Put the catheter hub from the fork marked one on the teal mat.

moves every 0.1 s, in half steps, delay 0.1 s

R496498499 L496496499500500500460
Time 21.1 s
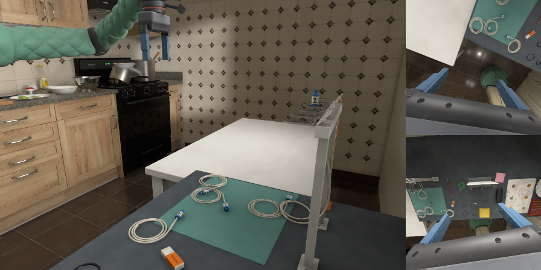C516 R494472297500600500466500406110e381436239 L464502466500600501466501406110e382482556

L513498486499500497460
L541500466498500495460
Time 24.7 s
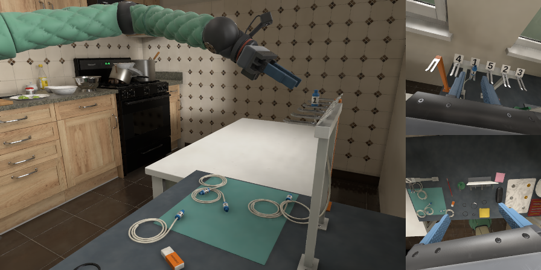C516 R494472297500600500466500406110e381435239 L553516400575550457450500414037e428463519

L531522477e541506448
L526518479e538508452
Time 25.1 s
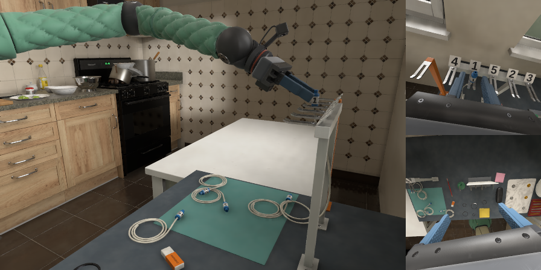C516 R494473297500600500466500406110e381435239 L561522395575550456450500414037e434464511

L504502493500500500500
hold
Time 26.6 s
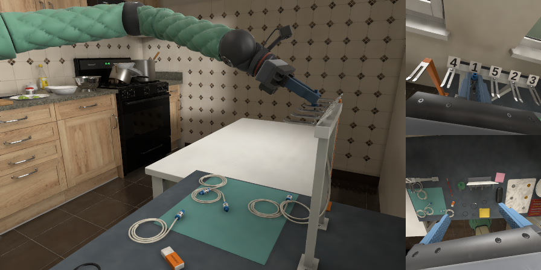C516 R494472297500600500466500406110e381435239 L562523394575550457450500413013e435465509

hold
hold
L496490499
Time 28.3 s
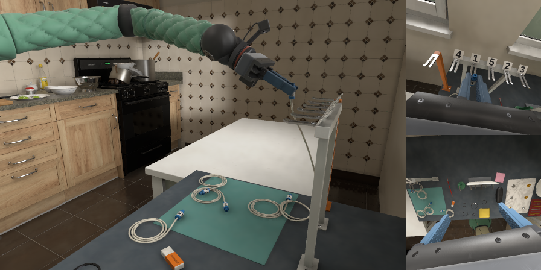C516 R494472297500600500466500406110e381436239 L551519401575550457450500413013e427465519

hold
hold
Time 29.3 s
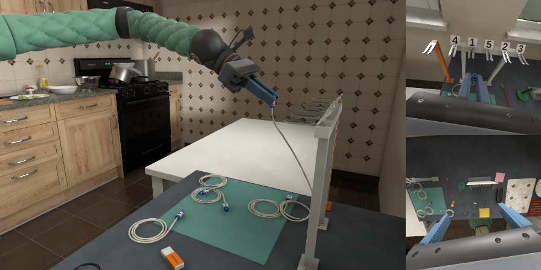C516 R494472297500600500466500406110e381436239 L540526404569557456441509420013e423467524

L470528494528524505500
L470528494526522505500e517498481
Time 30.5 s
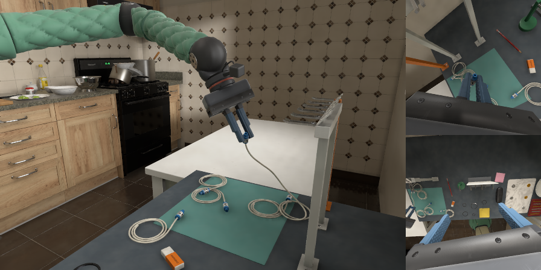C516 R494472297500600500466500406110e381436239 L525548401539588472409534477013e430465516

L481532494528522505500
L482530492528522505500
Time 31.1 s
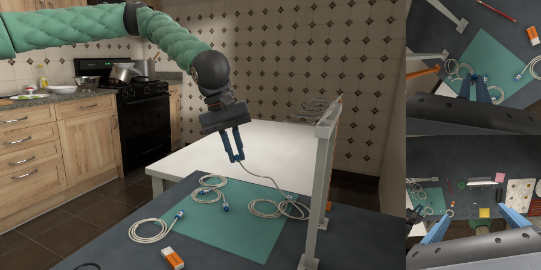C516 R494473297500600500466500406110e381435239 L520560399529595491405529511013e438465506

L485532495528522505500e533526452
L487532495526522505500
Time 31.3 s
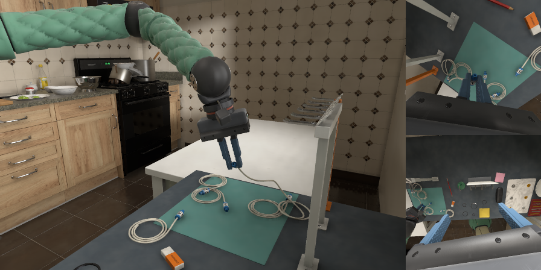C516 R494473297500600500466500406110e381435239 L518565398526597499406526522013e440467502

L487532494526522505500
L487534494528522505500
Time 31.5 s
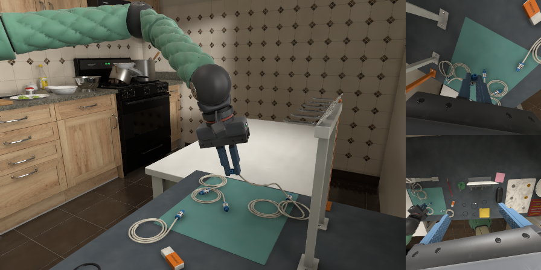C516 R494472297500600500466500406110e381435239 L517569398525597507408521533013e443468498

L487534494528524505500e533520440
L489536496526522505500e530536449
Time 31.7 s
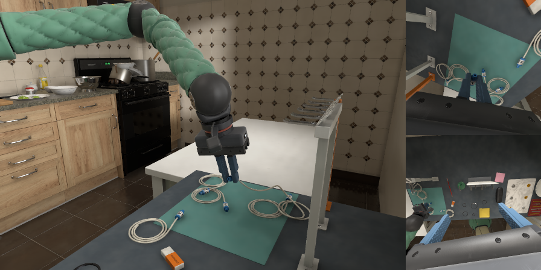C516 R494472297500600500466500406110e381435239 L516573397523596515411515542013e446468493

L489542496526522505500e528534448
L489548496526522505500
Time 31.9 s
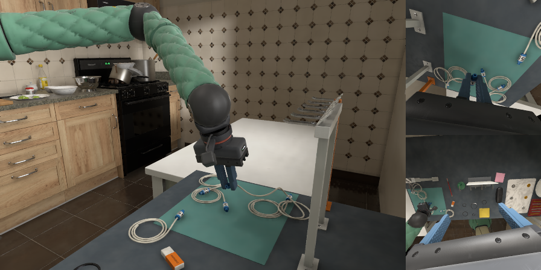C516 R494472297500600500466500406110e381435239 L515577397523595522414509551013e448470489

L491556495520516503500
L491562495510508501500e520566467
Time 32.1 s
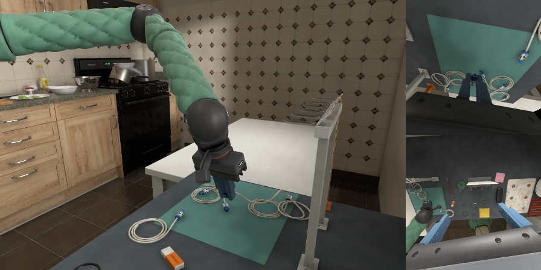C516 R494472297500600500466500406110e381435239 L515583396523593529419502558013e451472483

L491558497504504499500e512570483
L494550500
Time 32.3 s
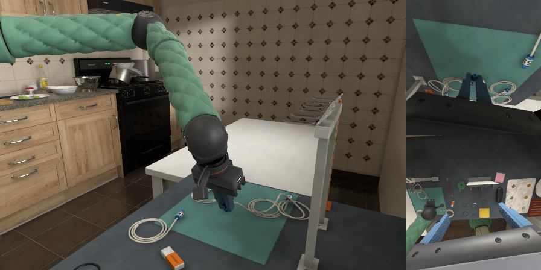C516 R494473297500600500466500406110e381435239 L514591396523592531420500560013e452478481

R496496501 L496536499
L497524497
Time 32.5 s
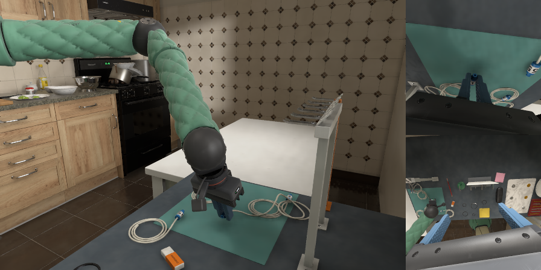C516 R494472297500600500466500406110e381436239 L513596396524592531420500561013e453483480

L497512497
hold
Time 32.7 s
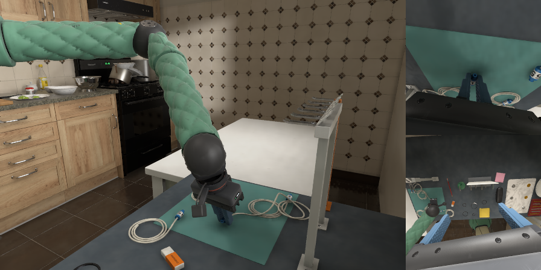C516 R494472297500600500466500406110e381436239 L513599396524592531420500561013e453484479

hold
hold
L497496501500500500524
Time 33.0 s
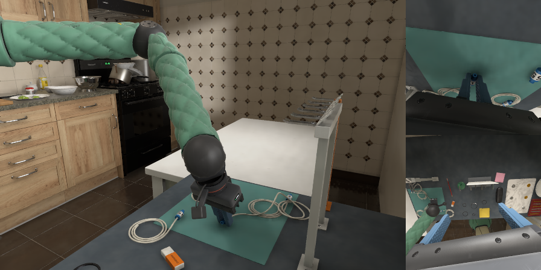C516 R494472297500600500466500406110e381436239 L513599396524592531420500561013e453485479

hold
hold
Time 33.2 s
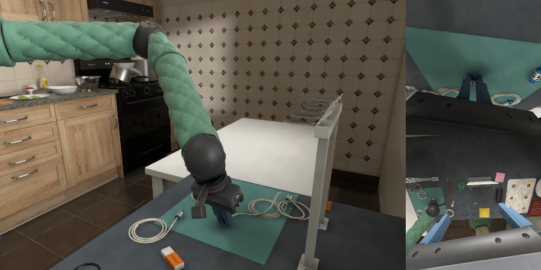C516 R494472297500600500466500406110e381436239 L513599396524592531420500561014e453485479

hold
L497488497
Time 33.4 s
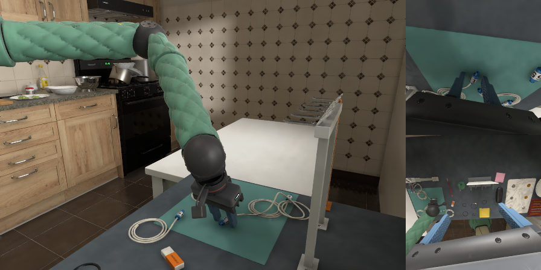C516 R494472297500600500466500406110e381436239 L513599396524592531420500561037e453485480

L496470494
L492452493
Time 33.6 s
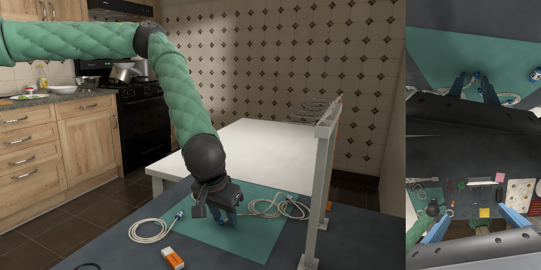C516 R494473297500600500466500406110e381436239 L513599396524592531420500561037e453485480

L491436490e503478492
L492422491e500470494
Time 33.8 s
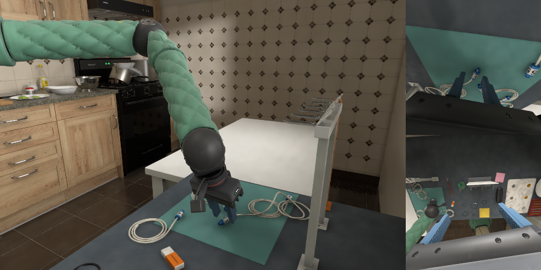C516 R494473297500600500466500406110e381436239 L513594395524592531420500561037e453483481

L492412491e500468494
L492416493e499474496
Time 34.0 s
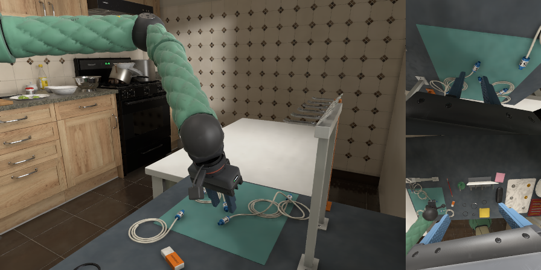C516 R494472297500600500466500406110e381435239 L512585394524592531421501561037e452478482

L494416492e500472494
L492442497e501484492
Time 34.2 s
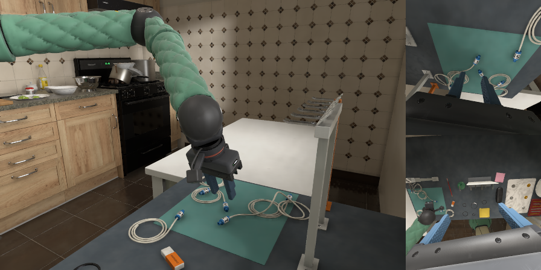C516 R494472297500600500466500406110e381435239 L512576393524592531421501561037e451473483

L496468499
L496490499
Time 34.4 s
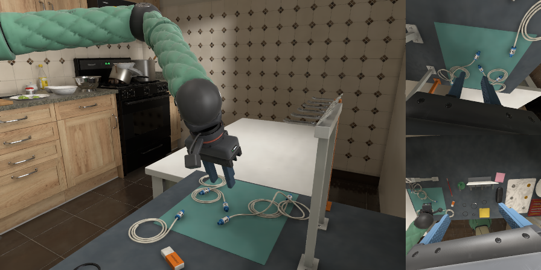C516 R494473297500600500466500406110e381435239 L511570393524592531420501561037e450470484

hold
hold
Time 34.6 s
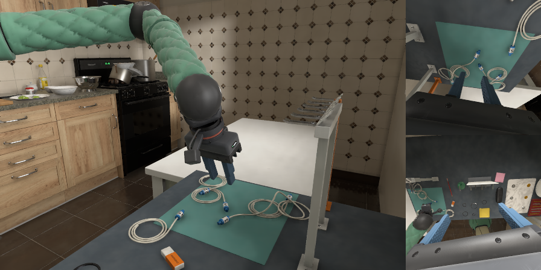C516 R494472297500600500466500406110e381435239 L511569393524592531420500561037e450470484

hold
hold
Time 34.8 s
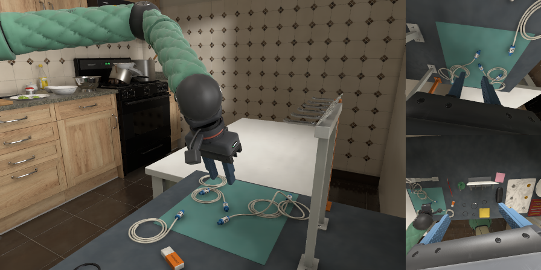C516 R494473297500600500466500406110e381435239 L511569393524592531420500561037e450470484

hold
hold
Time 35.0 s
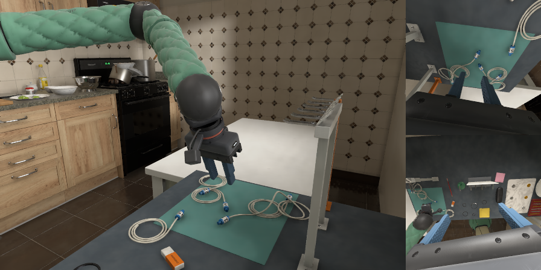C516 R494472297500600500466500406110e381435239 L511569393524592531420500561037e450470484

hold
hold
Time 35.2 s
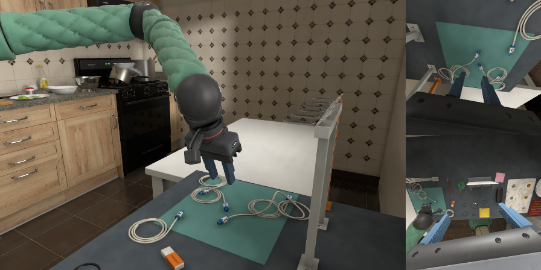C516 R494472297500600500466500406110e381435239 L511569393524592531420500561037e450470484

hold
hold
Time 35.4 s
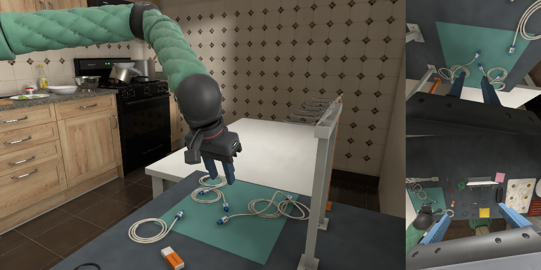C516 R494472297500600500466500406110e381435239 L511569393524592531420500561037e450470484

hold
hold
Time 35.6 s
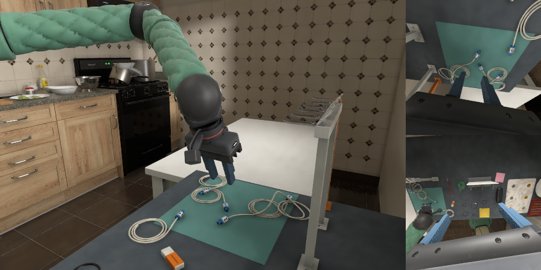C516 R494473297500600500466500406110e381435239 L511569393524592531420500561037e450470484

hold
hold
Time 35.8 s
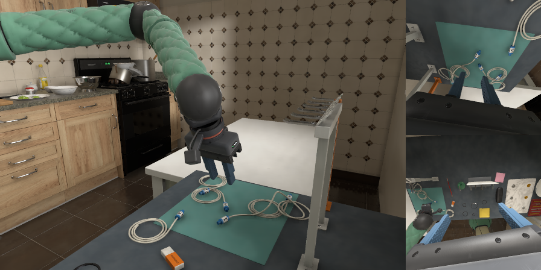C516 R494472297500600500466500406110e381435239 L511569393524592531420500561037e450470484

hold
hold
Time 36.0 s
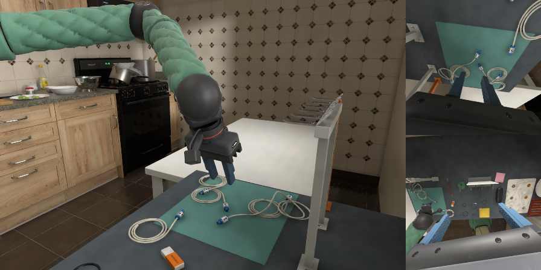C516 R494472297500600500466500406110e381435239 L511569393524592531420500561037e450470484

hold
hold
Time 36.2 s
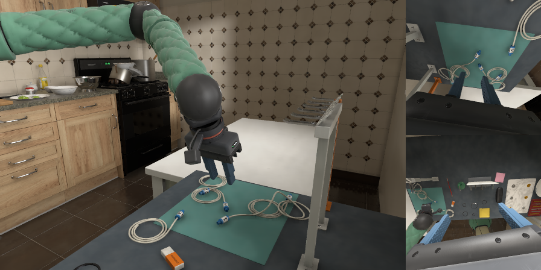C516 R494472297500600500466500406110e381435239 L511569393524592531420500561037e450470484

hold
hold
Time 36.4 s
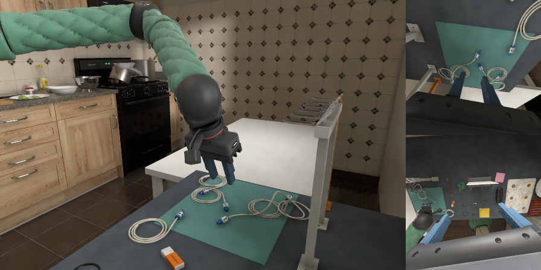C516 R494472297500600500466500406110e381435239 L511569393524592531420500561037e450470484

hold
hold
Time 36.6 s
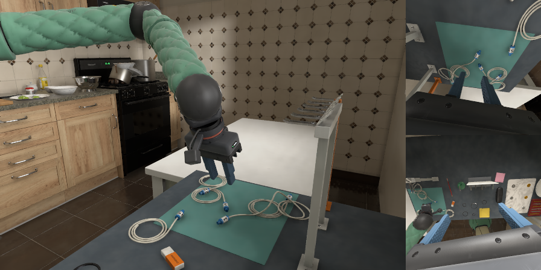C516 R494472297500600500466500406110e381435239 L511569393524592531420500561037e450470484

done
